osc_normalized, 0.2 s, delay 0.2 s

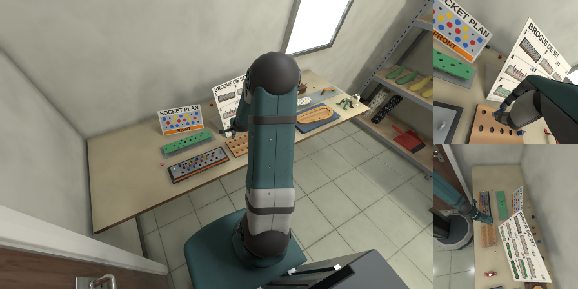R 549 -174 917, 3 -1 -100, 93 -36 3, 1, tips 15 35 124, 16 57 125, 7 44 67. Base. Head -23 52. Camera 9 144 1621, 57 -24 -79, -38 -92 0

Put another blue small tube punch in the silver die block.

[-0.091, 0.295, -0.001, 0.006, 0.001, 0.147, 1.00, 0.000, 0.000, 0.000, 0.000, 0.000, 0.000, 0.000, 0.000, -0.007, 0.000, 0.000, 0.000, 0.000, 0.000]
